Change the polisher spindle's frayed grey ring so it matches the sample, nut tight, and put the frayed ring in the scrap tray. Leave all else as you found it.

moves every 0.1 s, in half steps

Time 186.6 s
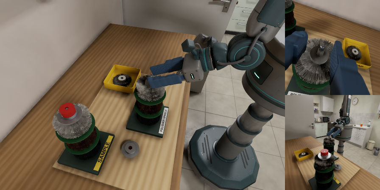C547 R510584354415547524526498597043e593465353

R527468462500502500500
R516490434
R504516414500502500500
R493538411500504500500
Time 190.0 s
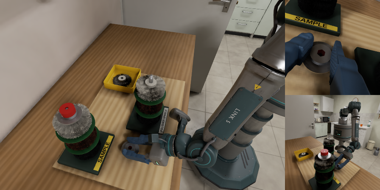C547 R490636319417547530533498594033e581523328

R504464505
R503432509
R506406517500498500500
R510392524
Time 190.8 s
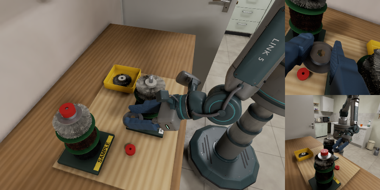C547 R493599328416547526528497596033e586488337

R520398546500496500500
R526404555
R530414565501498502500
R535430571501498502500
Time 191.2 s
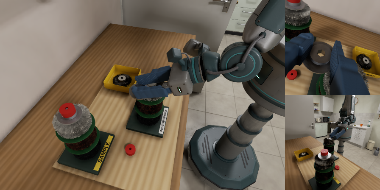C547 R499580340415547523525498597033e593469348

R543454582500498500500
R541482574
R531506554
R518514531
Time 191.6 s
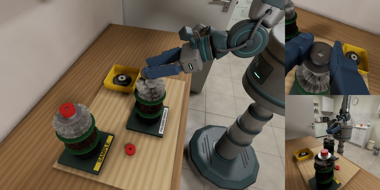C547 R506577353415547522524498597033e597460356

R509508512
hold
hold
hold
hold
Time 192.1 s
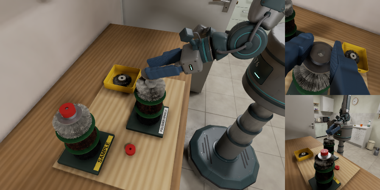C547 R506578355415547523525497597033e596461357

R503516503
R503534503
R500540502
R502534501
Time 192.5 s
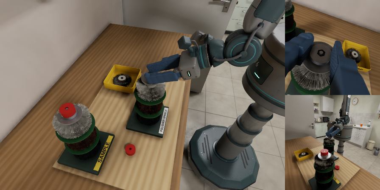C547 R506585355415547523525497597033e592465355

R503516503
R503502503
R502500501
hold
R502500501500500500512
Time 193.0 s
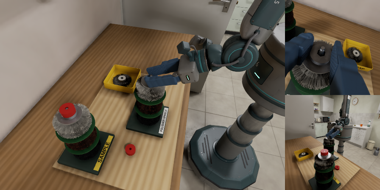C547 R506587355415547523525497597033e591467354

hold
hold
hold
R505496503
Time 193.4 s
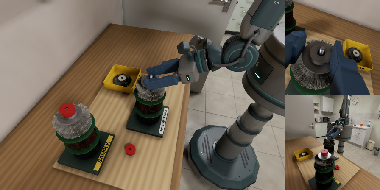C547 R506587355415547523525497597045e591468354

R513480503
R523462501
R528456489497504497500
R525466475496508493500
